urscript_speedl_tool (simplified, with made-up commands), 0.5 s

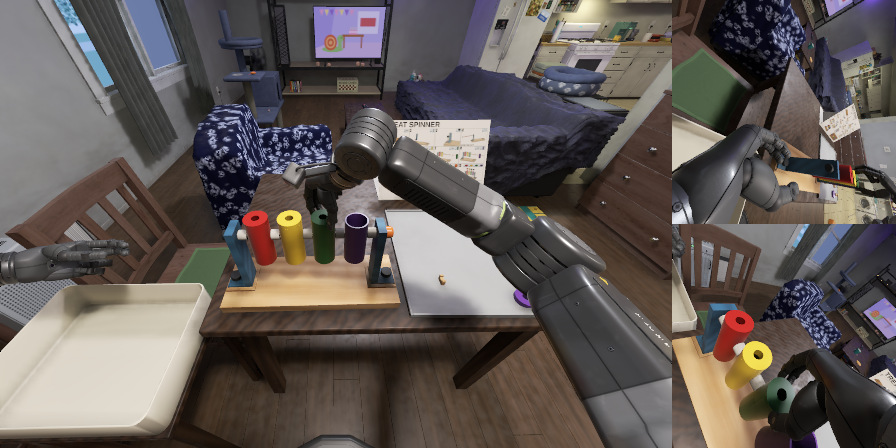R -28 332 395, -1 100 0, -53 -1 85, 44, tips 14 16 124, 24 75 125, 6 75 125, -10 43 55, -22 42 50. L -470 379 335, 100 0 1, 1 -57 -82, 34, tips 15 -22 124, 23 -72 126, 6 -72 125, -10 -40 66, -21 -39 59. Base. Head 0 36. Camera 579, 0 67 75, 100 0 0

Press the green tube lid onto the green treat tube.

right: speedl(in_tool([-0.001, 0.002, -0.017, 0.00, 0.00, 0.00]), a=5)
right: rq_move(179)
right: set_thumb([0.002, 0.006, -0.004])
right: set_index([-0.001, -0.003, -0.002])
right: set_middle([0.001, -0.001, -0.002])
right: set_ring([0.000, 0.000, 0.000])
right: set_little([0.000, 0.000, 0.000])
left: speedl(in_tool([0.000, -0.002, -0.001, 0.00, 0.00, 0.00]), a=5)
left: rq_move(164)
left: set_thumb([0.000, 0.000, 0.000])
left: set_index([0.000, 0.000, 0.000])
left: set_middle([0.000, 0.000, 0.000])
left: set_ring([0.000, 0.000, 0.000])
left: set_little([0.000, 0.000, 0.000])
set_base([0.000, 0.000, 0.000])
set_head([0.00, 0.00])
